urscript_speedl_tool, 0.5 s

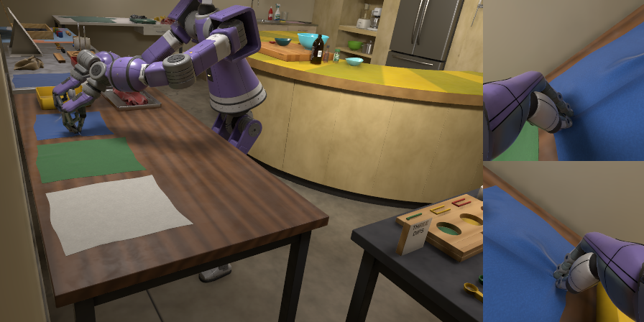R -659 512 1478, 0 100 0, -86 0 -52, 0, tips 14 38 125, 24 49 125, 6 48 125, -10 43 55. L -552 511 1298, 0 100 0, 86 0 51, 0, tips 15 -37 125, 25 -50 126, 6 -50 126, -10 -44 56. Base. Camera 1409, 3 41 91, 100 -8 0

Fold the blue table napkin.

speedl(in_tool([0.001, 0.000, -0.059, 0.00, 0.00, 0.00]), a=5) # right
rq_move(255) # right
set_thumb([0.000, 0.000, 0.000]) # right
set_index([0.000, 0.000, 0.000]) # right
set_middle([0.000, 0.000, 0.000]) # right
set_ring([0.000, 0.000, 0.000]) # right
speedl(in_tool([0.001, 0.001, -0.060, 0.00, 0.00, 0.00]), a=5) # left
rq_move(255) # left
set_thumb([0.000, 0.000, 0.000]) # left
set_index([0.000, 0.000, 0.000]) # left
set_middle([0.000, 0.000, 0.000]) # left
set_ring([0.000, 0.000, 0.000]) # left
set_base([0.000, 0.000, 0.000])
